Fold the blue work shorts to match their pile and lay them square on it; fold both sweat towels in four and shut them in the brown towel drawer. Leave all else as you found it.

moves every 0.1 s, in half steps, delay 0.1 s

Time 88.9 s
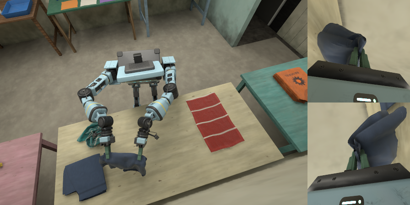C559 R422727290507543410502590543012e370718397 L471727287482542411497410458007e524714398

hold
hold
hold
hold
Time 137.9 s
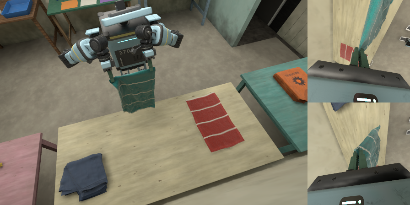C559 R433669390513591460473542586004e363658430 L492669408513590459473543586004e534663471

hold
hold
hold
hold
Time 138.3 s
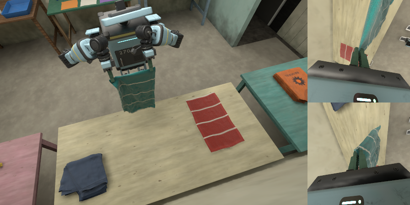C559 R433669390513591460473542586004e363658430 L492669408513590459473543586004e534663471

hold
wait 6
R500502500 L500502498
R502506500498502500500e494494504 L502506498498500500500e508496505
R504514498e492492504 L504514496498502498500e515496509
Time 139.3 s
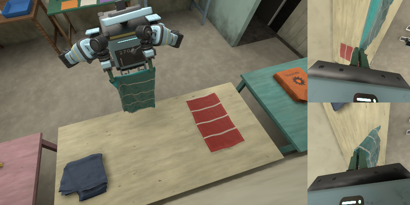C559 R433669390513591460473542586004e363659430 L492669408513590459473543586004e534663471

R506518498496504498500e492496502 L506518494496504498500e517498509
R508526496496504496500e494506498 L507526488496504498500e518504507
R509530491494504496500 L509530483494504498500e518510507
R509536485492504497500 L509536477492504499500
